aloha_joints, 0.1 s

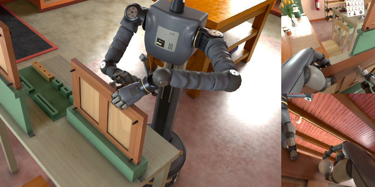R joints 36 10 -69 100 -89 -91 92, 551 -38 367, 96 -27 0, -7 -25 96, 13, tips 1 27 125, 28 67 126, 7 44 70, -10 40 64, -21 40 57. L joints 92 36 -82 84 101 -51 37, 618 33 381, -21 -54 -82, -93 36 0, 19, tips 15 -30 124, 21 -64 125, 4 -63 125, -13 -62 121, -28 -61 110. Torso joints 836. Base. Camera 1399 510 1194, -69 -33 -65, -51 86 10
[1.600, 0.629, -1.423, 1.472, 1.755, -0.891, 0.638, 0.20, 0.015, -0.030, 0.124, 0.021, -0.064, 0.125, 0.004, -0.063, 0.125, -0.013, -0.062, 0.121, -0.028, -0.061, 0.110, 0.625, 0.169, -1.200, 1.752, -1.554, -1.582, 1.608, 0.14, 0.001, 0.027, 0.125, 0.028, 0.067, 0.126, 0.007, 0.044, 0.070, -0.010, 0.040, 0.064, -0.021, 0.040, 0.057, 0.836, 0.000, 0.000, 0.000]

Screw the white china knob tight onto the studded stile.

[1.600, 0.629, -1.423, 1.473, 1.755, -0.891, 0.639, 0.05, 0.017, -0.050, 0.118, 0.021, -0.052, 0.121, 0.004, -0.057, 0.122, -0.013, -0.061, 0.120, -0.028, -0.061, 0.110, 0.625, 0.168, -1.199, 1.751, -1.553, -1.582, 1.608, 0.03, 0.016, 0.039, 0.122, 0.019, 0.057, 0.122, 0.007, 0.044, 0.070, -0.010, 0.040, 0.064, -0.021, 0.040, 0.056, 0.836, 0.000, 0.000, 0.000]
